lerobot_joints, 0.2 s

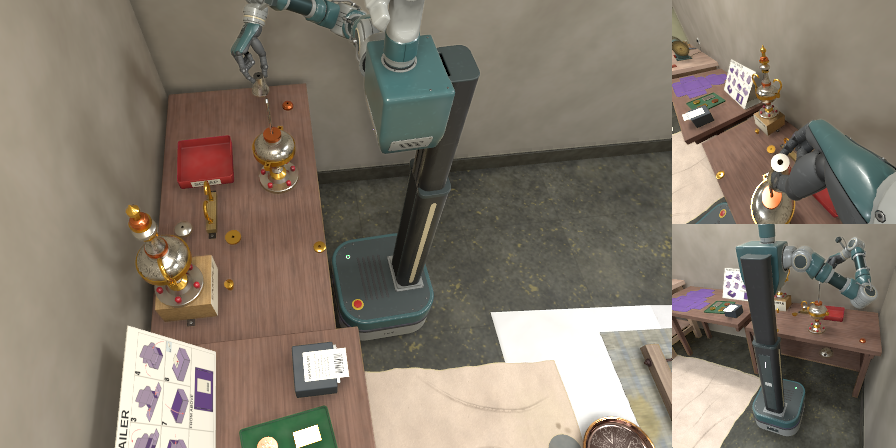R joints 0 60 24 120 105 -86 12, 378 -246 1170, -26 51 -82, 89 45 0, 12, tips 15 28 124, 16 66 125, 6 45 63, -10 43 56, -22 42 50. Torso joints 814. Base. Camera 345 866 2165, -9 -51 -86, -99 17 0
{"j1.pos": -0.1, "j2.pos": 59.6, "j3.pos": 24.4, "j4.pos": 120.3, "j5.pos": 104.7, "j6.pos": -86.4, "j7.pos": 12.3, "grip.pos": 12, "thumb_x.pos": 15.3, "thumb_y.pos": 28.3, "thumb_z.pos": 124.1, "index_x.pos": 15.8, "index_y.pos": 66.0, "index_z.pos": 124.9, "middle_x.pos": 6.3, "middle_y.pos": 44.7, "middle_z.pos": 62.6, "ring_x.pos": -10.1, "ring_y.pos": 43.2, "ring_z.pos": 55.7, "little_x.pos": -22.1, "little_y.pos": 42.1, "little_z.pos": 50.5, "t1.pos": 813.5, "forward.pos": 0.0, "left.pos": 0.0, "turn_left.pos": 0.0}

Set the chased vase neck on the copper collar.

{"j1.pos": -1.2, "j2.pos": 58.7, "j3.pos": 24.0, "j4.pos": 123.9, "j5.pos": 103.6, "j6.pos": -85.3, "j7.pos": 14.5, "grip.pos": 0, "thumb_x.pos": 17.4, "thumb_y.pos": 47.6, "thumb_z.pos": 118.2, "index_x.pos": 18.4, "index_y.pos": 47.2, "index_z.pos": 119.0, "middle_x.pos": 6.4, "middle_y.pos": 44.7, "middle_z.pos": 62.6, "ring_x.pos": -10.2, "ring_y.pos": 43.5, "ring_z.pos": 55.6, "little_x.pos": -21.7, "little_y.pos": 42.1, "little_z.pos": 50.4, "t1.pos": 813.5, "forward.pos": -0.1, "left.pos": 0.0, "turn_left.pos": 0.0}
